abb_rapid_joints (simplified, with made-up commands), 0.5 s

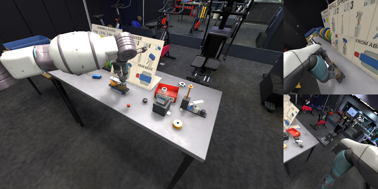R joints 80 105 -16 126 -79 80 -148, 482 -460 1270, 0 0 -100, 100 -1 0, 119, tips 21 -14 152, 30 130 154, 6 130 155. L joints 113 50 -85 107 50 -101 105, 777 288 964, 2 -1 -100, -60 -80 0, 10, tips 21 -37 152, 24 -78 155, 9 -56 79. Torso joints 413. Base. Head 15 42. Camera 228 20 1371, 72 19 -67, 26 -97 0
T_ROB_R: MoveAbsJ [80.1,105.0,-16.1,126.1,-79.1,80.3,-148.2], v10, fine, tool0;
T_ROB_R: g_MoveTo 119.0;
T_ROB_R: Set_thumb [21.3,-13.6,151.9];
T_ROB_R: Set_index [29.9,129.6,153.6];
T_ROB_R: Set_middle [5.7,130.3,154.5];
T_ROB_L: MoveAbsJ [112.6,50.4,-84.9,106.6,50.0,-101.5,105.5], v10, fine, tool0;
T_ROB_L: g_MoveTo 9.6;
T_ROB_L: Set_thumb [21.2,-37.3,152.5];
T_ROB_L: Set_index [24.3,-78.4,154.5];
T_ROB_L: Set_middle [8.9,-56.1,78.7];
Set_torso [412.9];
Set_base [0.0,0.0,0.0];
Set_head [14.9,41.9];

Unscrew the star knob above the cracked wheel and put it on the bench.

T_ROB_R: MoveAbsJ [80.4,105.3,-16.4,126.2,-78.9,80.1,-148.2], v10, fine, tool0;
T_ROB_R: Set_thumb [21.2,-13.5,151.9];
T_ROB_R: Set_index [30.0,129.5,153.6];
T_ROB_L: MoveAbsJ [113.6,50.1,-86.0,106.4,50.8,-102.2,106.0], v10, fine, tool0;
T_ROB_L: g_MoveTo 0.0;
T_ROB_L: Set_thumb [23.5,-57.8,146.5];
T_ROB_L: Set_index [27.3,-56.6,146.6];
T_ROB_L: Set_middle [8.9,-56.2,78.7];
Set_base [0.0,-0.1,0.0];
Set_head [15.0,41.9];
